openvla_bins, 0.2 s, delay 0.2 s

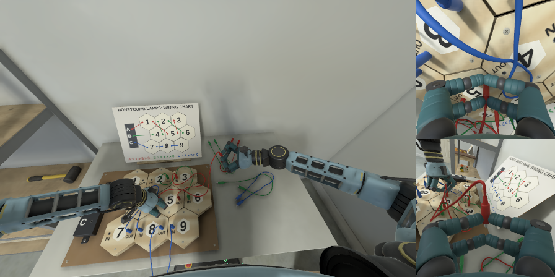R 49 80 584, -92 5 39, 13 -89 44, 5, tips 19 -10 108, 19 11 108, -19 5 107, -19 -5 107. L -212 273 589, 17 51 84, -77 -47 44, 0, tips 19 3 110, 19 -8 110, -19 -8 105, -19 9 105. Base. Head -5 48. Camera 672, 0 -67 -74

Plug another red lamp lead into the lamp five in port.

128 128 128 128 128 128 0 128 128 128 128 128 128 128 128 128 128 128 128 128 127 127 128 128 128 0 128 128 128 128 128 128 128 128 128 128 128 128 128 128 128 128 128
